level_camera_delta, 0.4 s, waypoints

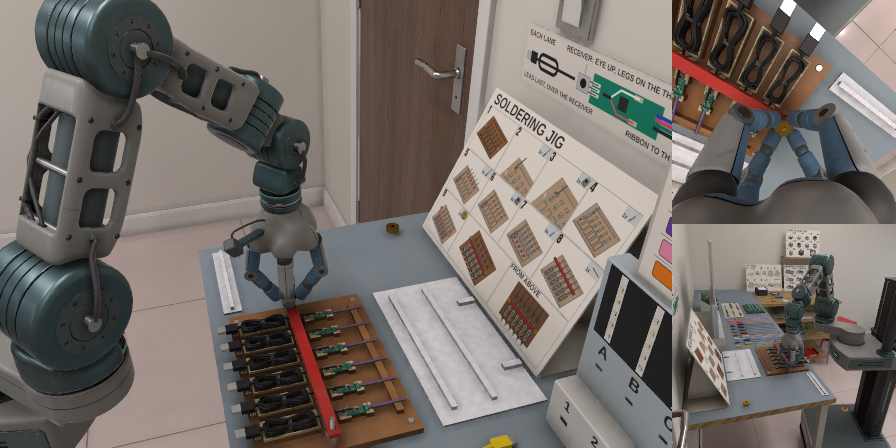R -85 604 759, 0 100 0, -8 0 100, 18, tips 0 -19 157, 19 0 157, 0 19 157, -18 0 157. Base. Camera 1459, -1 53 85, 100 2 0

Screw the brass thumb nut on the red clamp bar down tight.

R499500500500606500486t500516492i477500487m500478488r524500487 B500500500
